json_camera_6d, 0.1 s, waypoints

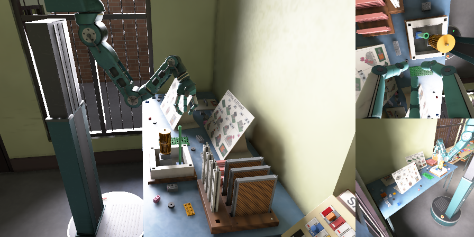R 38 -36 1197, -2 91 42, -87 -22 43, 34, tips 0 -25 152, 22 13 152, -22 13 152. Base. Camera 1565, -1 -90 -44
{"arm": {"position": [0.038, -0.036, 1.197], "rotation": [-0.484, 0.360, -0.798, -0.875, -0.216, 0.433], "gripper": 0.034, "thumb": [0.000, -0.025, 0.152], "index": [0.022, 0.013, 0.152], "middle": [-0.022, 0.013, 0.152]}, "base": [0.000, 0.000, 0.000]}

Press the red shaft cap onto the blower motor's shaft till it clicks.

{"arm": {"position": [0.038, -0.037, 1.198], "rotation": [-0.484, 0.359, -0.798, -0.875, -0.216, 0.434], "gripper": 0.034, "thumb": [0.000, -0.025, 0.152], "index": [0.022, 0.013, 0.152], "middle": [-0.022, 0.013, 0.152]}, "base": [0.014, 0.002, 0.224]}
